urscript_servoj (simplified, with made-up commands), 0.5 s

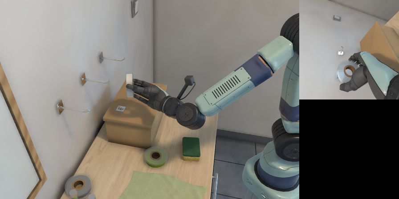R joints 43 11 20 119 61 -60 76, 439 -371 1139, 73 -62 29, -48 -76 -43, 83, tips 15 -1 124, 21 96 125, 4 96 125, -12 93 122, -27 91 109. Camera 763 318 1658, -39 -69 -61, -86 50 -1
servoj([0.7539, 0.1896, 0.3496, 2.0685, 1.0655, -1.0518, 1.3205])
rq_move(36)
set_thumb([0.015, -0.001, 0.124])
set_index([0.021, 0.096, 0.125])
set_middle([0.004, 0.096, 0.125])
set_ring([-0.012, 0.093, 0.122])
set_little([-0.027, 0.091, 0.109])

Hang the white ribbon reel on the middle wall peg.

servoj([0.6432, 0.3828, 0.3662, 1.7780, 1.3256, -1.3584, 1.1829])
rq_move(74)
set_thumb([0.016, 0.019, 0.125])
set_index([0.021, 0.085, 0.126])
set_middle([0.004, 0.091, 0.125])
set_little([-0.027, 0.092, 0.108])
